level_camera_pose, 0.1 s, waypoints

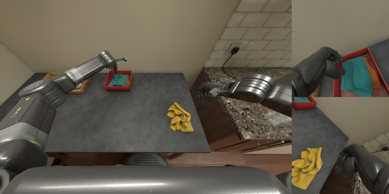R 302 421 306, 0 100 0, -14 0 99, 32, tips 15 24 124, 21 70 126, 4 70 126, -13 71 122, -27 73 109. L -231 474 614, -4 99 15, 24 15 -96, 27, tips 15 -26 124, 21 -68 126, 4 -68 125, -12 -68 121, -28 -70 110. Base. Head 0 53. Camera 593, 0 80 60, 100 0 0
R575605327500600500486500599032t500500500i500500500m500500500r500500500l500500500 L442619403496599515524515404027t500500500i500500500m500500500r500500500l500500500 B500500500 E500500

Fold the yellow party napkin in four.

R575605326500600499486501599032 L451617397498599513517513402032t500502500i500498500m500498500r500498500l500498500
